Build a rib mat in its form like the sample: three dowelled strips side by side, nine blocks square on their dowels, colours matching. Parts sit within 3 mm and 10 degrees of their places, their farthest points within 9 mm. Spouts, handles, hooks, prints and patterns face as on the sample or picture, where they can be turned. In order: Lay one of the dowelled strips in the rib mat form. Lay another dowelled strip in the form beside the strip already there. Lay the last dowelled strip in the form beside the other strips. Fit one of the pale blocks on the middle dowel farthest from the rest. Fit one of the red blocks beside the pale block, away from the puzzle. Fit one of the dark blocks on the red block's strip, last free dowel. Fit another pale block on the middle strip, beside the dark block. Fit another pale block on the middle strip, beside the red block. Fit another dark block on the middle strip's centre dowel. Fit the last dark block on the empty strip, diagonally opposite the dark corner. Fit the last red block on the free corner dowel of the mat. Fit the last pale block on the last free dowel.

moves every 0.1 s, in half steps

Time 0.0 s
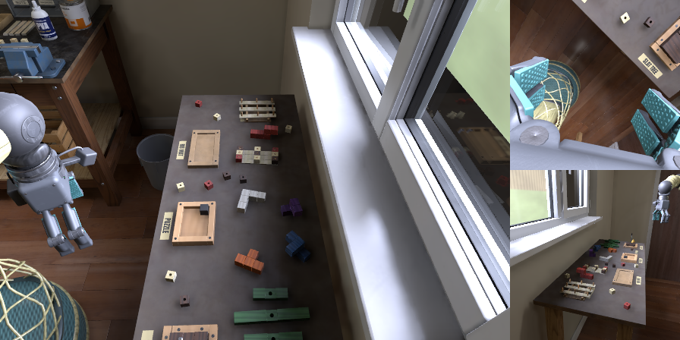C548 R417633335500600500543500410112e382556221

hold
B504500501
B514500503
R502502502 B526500505
B539500507
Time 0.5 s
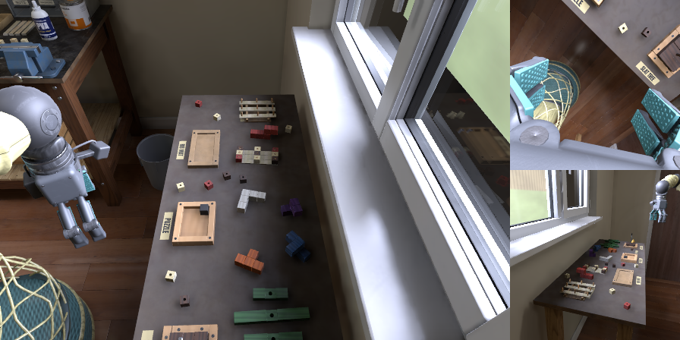C548 R424633340500600500544500410112e388556225

B549500510
B556501511
B561501512
B563501511
B560501511
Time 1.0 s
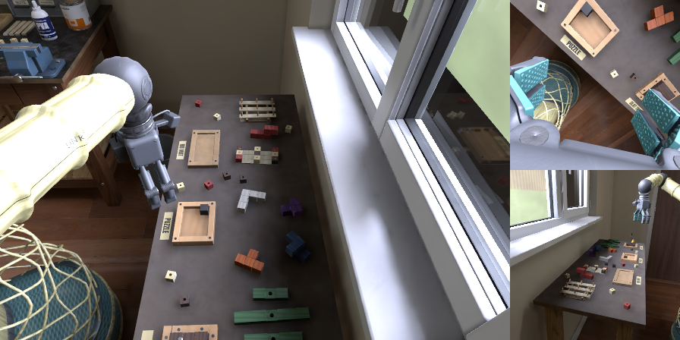C548 R452634361500600500548500412112e420556244

R498498500 B556501510
B548500508
B537500506
B524500506
B511500503
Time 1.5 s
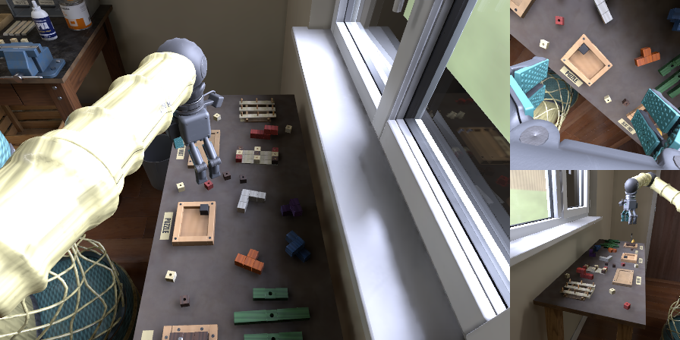C548 R470634375499600499550500414112e443556259

hold
hold
hold
hold
R503504514500498500500
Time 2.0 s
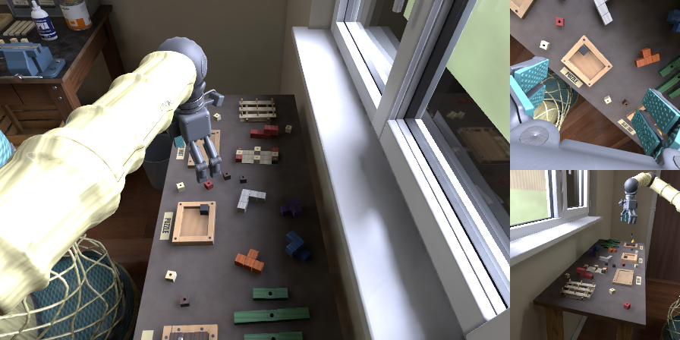C548 R470634376500600500550500414112e444556260

R506506530500494500492
R513512555500488500500
R518518575500484500491
R520522583500482500500e539480586
R521522585502482500494e539490586
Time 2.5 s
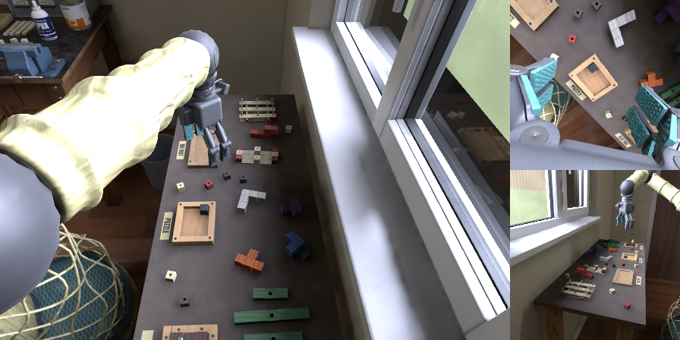C548 R474638392499600499561500421096e451550277

R521522585502482500500e537492586
R521520585502482500495e533494586
R521520585502482498500e530498585
R521522587502482498493e531504587
R523522591502482500500e531508591
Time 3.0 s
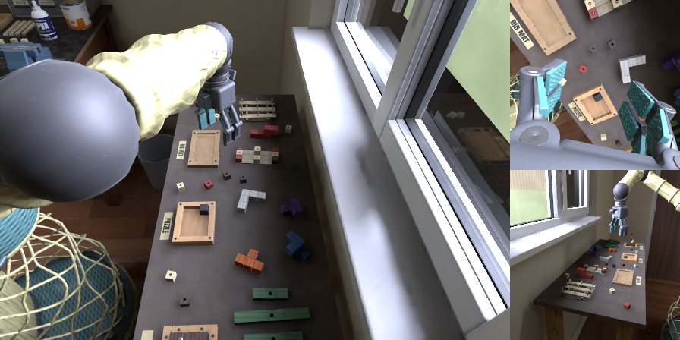C548 R480644415499600499574500432081e460549301

R525526597502480500493e529512597
R525526603502478498500e527518601
R523526601502478498493e523522597
R525524601502480500500e519524597
R525524599502480500494e517528595
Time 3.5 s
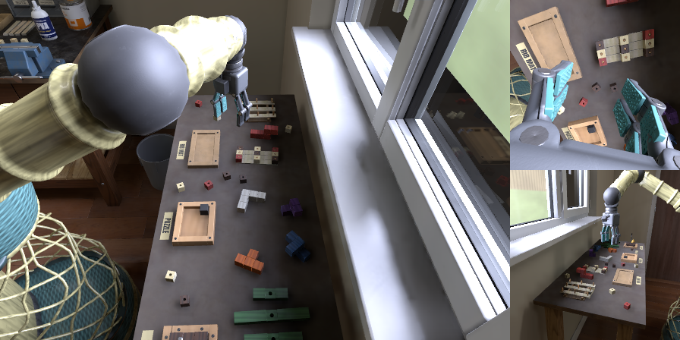C548 R487651442499600499585501448064e467554328

R525526601502478498500e515534597
R525526601502478498493e511536596
R527526601502478498500e507538598
R527526601502480498493e505542596
R525526601502480498500e501546594
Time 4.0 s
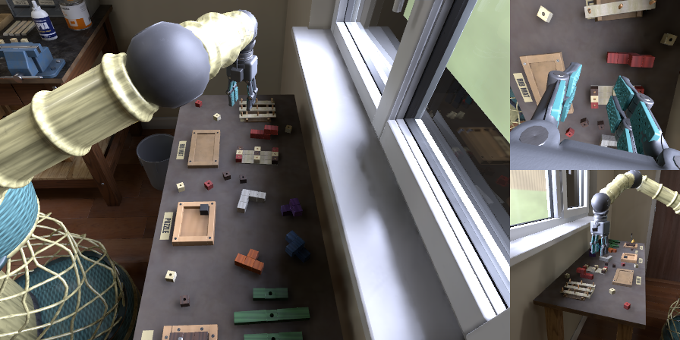C548 R494658469499600499594501466047e470564354

R525526601502478498494e495548596
R525526601502478498500e491552597
R527526601502478498493e485554597
R527526599502478498500e481560601
R525526601502480498493
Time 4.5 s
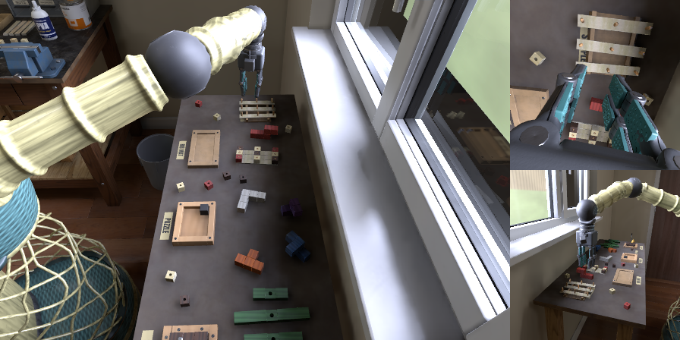C548 R501666496499600499599501486030e467579382

R525530599502480498500
R525532595502480498496
R522538581502482498500
R519542565502486498500
R512536541500492498500
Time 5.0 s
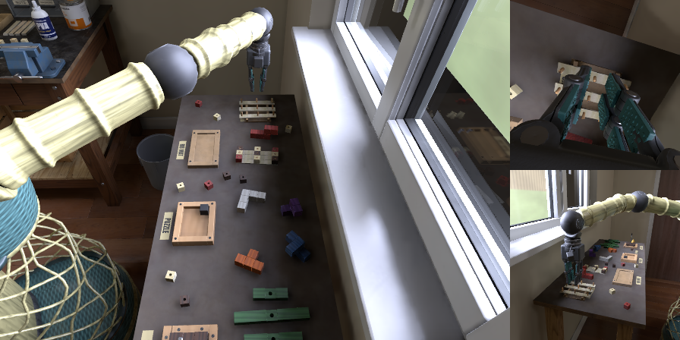C548 R507676517499600500600501501023e456599409

R507524522500496498500
R504510506
R502504500
R502498500502500498500
hold
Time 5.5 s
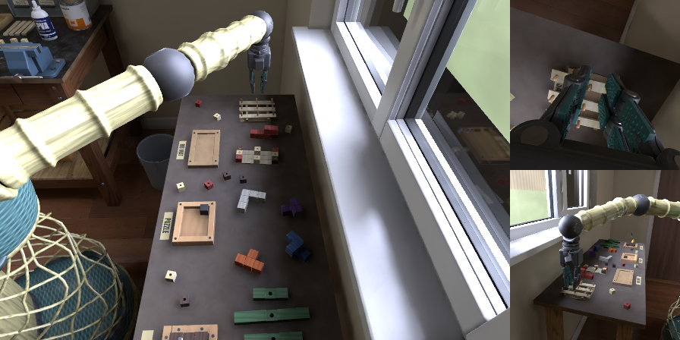C548 R507678519500600500600500502023e453603413

R500498500
R498502498
R498512498
R498524496
R496534496e508518494
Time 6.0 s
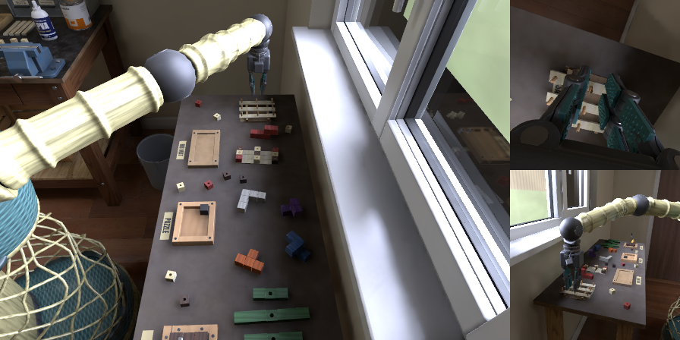C548 R507682519500600500600500503023e454603412

R498538496e508522494
R498534498
R498528500
R498514500
hold
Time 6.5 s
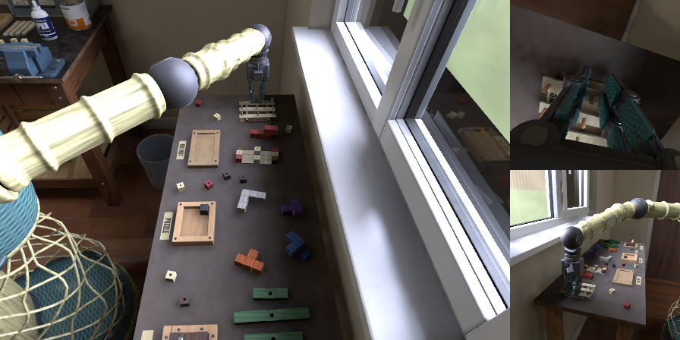C548 R506689518500600500600500502023e455608412

hold
R500500500500500500478
hold
hold
hold
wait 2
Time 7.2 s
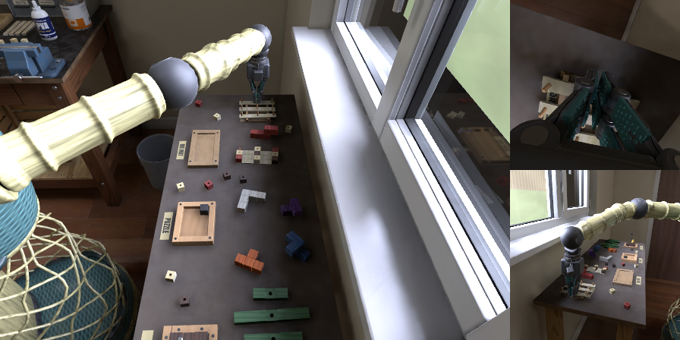C548 R507689518500600500600500502005e455608412

R500484500
R498468498
R489458485500510500500
R478458469500520500500
R472468459500526500500
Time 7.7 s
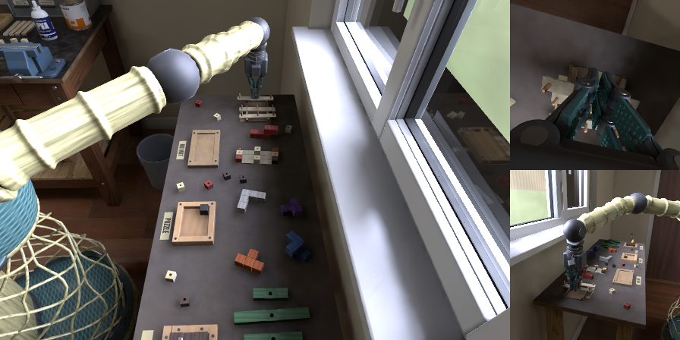C548 R504681515501600500600499495005e458599406

R468484456500530502500e529450442
R466494454498532502500e527462444
R468496454498532502500
R467496452500532502500
R465496452500532502500
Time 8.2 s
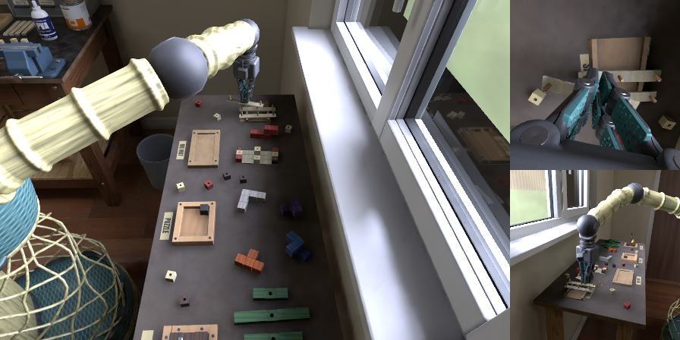C548 R496679503501600500594500467005e464586392

R465498450500534502500
R461500448498538502500e510460453
R461500444498538502500e509462451
R461498444500538500500e506458456
R461498446500538500500e502456458
